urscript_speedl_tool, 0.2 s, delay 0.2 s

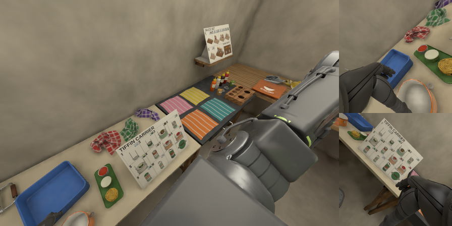R 276 571 208, 0 100 0, -71 0 71, 81, tips 13 -10 103, 18 89 104, 3 90 105, -11 90 102, -24 88 86. L -416 618 -1, 0 100 0, 71 0 -71, 81, tips 13 10 103, 18 -89 104, 3 -90 105, -11 -90 102, -24 -88 86. Base. Head -45 45. Camera 1573, 0 71 71, 100 0 0

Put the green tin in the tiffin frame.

speedl(in_tool([0.005, 0.002, -0.002, 0.00, 0.00, 0.00]), a=5) # right
rq_move(0) # right
set_thumb([0.000, 0.000, 0.000]) # right
set_index([0.000, 0.000, 0.000]) # right
set_middle([0.000, 0.000, 0.000]) # right
set_ring([0.000, 0.000, 0.000]) # right
set_little([0.000, 0.000, 0.000]) # right
speedl(in_tool([-0.005, -0.002, 0.002, 0.00, 0.00, 0.00]), a=5) # left
rq_move(0) # left
set_thumb([0.000, 0.000, 0.000]) # left
set_index([0.000, 0.000, 0.000]) # left
set_middle([0.000, 0.000, 0.000]) # left
set_ring([0.000, 0.000, 0.000]) # left
set_little([0.000, 0.000, 0.000]) # left
set_base([0.180, 0.180, -0.08])
set_head([0.00, 0.00])
